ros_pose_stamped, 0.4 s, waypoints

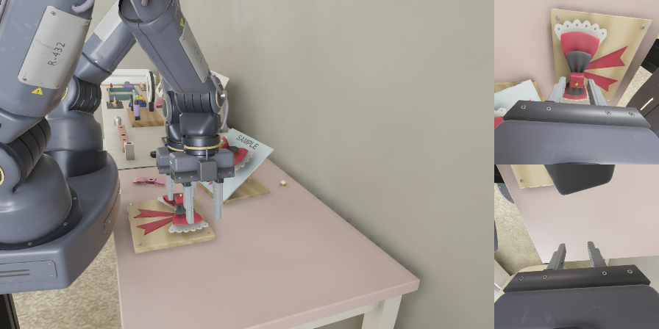R 360 -147 132, 2 -14 -99, 98 19 0, 42. L 322 62 78, -3 14 -99, -98 -18 0, 42. Base. Camera 310 -743 467, 20 91 -36, 98 -19 5
right_pose: {position: {x: 0.3601, y: -0.1473, z: 0.1324}, orientation: {x: 0.636, y: 0.769, z: -0.045, w: 0.053}}
right_gripper: {position: 0.0423}
left_pose: {position: {x: 0.3216, y: 0.0616, z: 0.0783}, orientation: {x: -0.768, y: 0.637, z: 0.054, w: 0.044}}
left_gripper: {position: 0.0421}
base: {forward: 0.0000, left: 0.0000, turn_left: 0.000}

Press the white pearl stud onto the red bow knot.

right_pose: {position: {x: 0.3599, y: -0.1472, z: 0.1326}, orientation: {x: 0.636, y: 0.768, z: -0.045, w: 0.054}}
left_pose: {position: {x: 0.3385, y: 0.0719, z: 0.1605}, orientation: {x: -0.768, y: 0.638, z: 0.045, w: 0.036}}
base: {forward: 0.0002, left: 0.0001, turn_left: 0.000}
